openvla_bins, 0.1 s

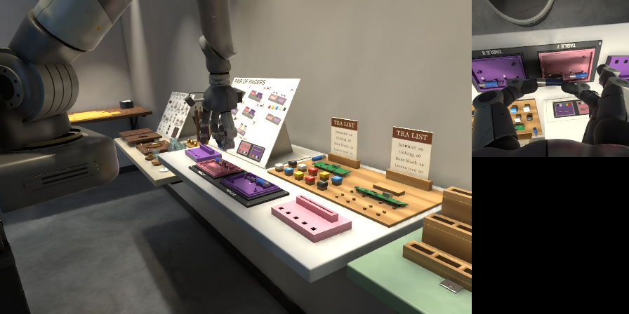R -40 -36 958, 2 94 33, -38 -29 88, 41, tips 0 -34 158, 30 95 176, 0 30 161, -30 95 177. Base. Camera 327, -7 -96 -29

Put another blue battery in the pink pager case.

132 135 136 129 120 126 43 128 128 128 128 128 128 128 128 128 128 128 128 128 128 128
